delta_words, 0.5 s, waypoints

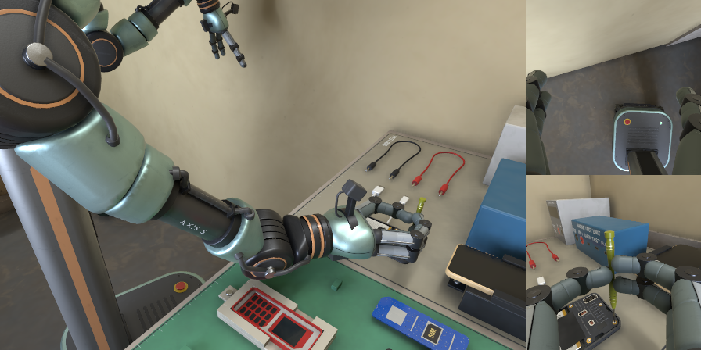R 228 319 405, 97 3 25, 25 -1 -97, 0, tips 0 -10 130, 12 6 131, -12 7 132. L -98 238 1098, 31 93 20, 54 0 -84, 126, tips 0 75 145, 12 -74 147, -12 -74 147. Base. Camera 398, 0 51 86, 100 0 0

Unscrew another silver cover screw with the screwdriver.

R down 2 away 1 ccw 25t500516491i500482485m500481484 L right 0 tipaway 0 B500500500
